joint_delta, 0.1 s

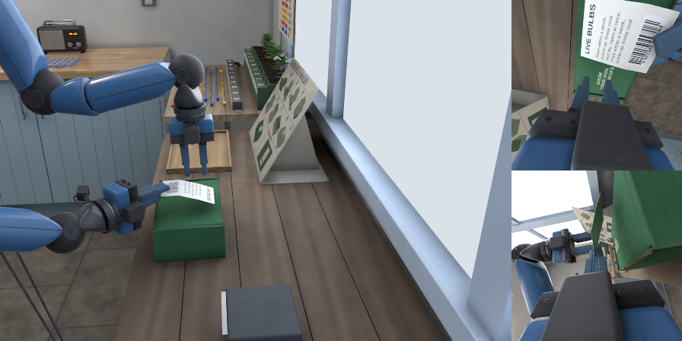R joints -29 -12 78 151 -27 -63, 457 46 987, 75 66 1, 1 1 -100, 0. L joints -11 16 89 0 -103 -80, 530 133 993, 3 0 -100, -100 0 -3, 28. Torso joints 845. Base. Camera 547 -899 1447, 11 91 -41, 99 -12 -1

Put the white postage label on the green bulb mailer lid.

R482506494521511480499 L499500501500500501500 B500500500
